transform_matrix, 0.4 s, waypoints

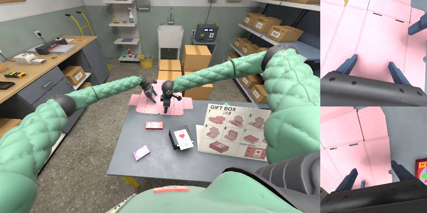R 686 -195 54, 17 0 -99, -95 28 -16, 97. L 831 -142 19, -17 -48 -86, -95 30 3, 89. Base. Head -13 47. Camera 137 -20 675, 66 -16 -74, -23 -97 0
right matrix: -0.278 -0.945 0.171 0.686 -0.959 0.283 0.005 -0.195 -0.053 -0.163 -0.985 0.054; gripper: 0.097
left matrix: -0.243 -0.954 -0.173 0.831 -0.826 0.297 -0.478 -0.142 0.508 0.027 -0.861 0.019; gripper: 0.089
base: 0.000 0.000 0.000
head: -0.233 0.821

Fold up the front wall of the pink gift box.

right matrix: -0.277 -0.940 0.198 0.693 -0.961 0.271 -0.055 -0.196 -0.002 -0.206 -0.979 0.055; gripper: 0.105
left matrix: -0.200 -0.953 -0.230 0.832 -0.842 0.287 -0.457 -0.143 0.501 0.102 -0.859 0.006; gripper: 0.090
